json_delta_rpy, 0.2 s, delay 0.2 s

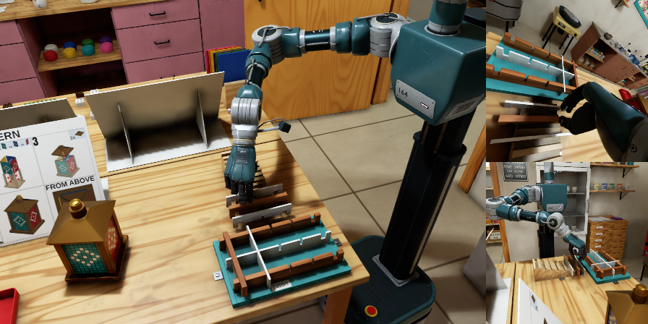R 573 -45 93, 1 1 -100, 57 82 1, 12, tips 15 33 124, 23 60 125, 7 61 125, -10 40 66, -21 39 59. Base. Camera 905 638 849, -33 -69 -64, -89 45 -3

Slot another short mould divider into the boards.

{"arm": {"position": {"x": -4.4, "y": -12.2, "z": -2.9}, "rotation": {"roll": -0.3, "pitch": 0.2, "yaw": 8.4}, "grip": 0.13}}
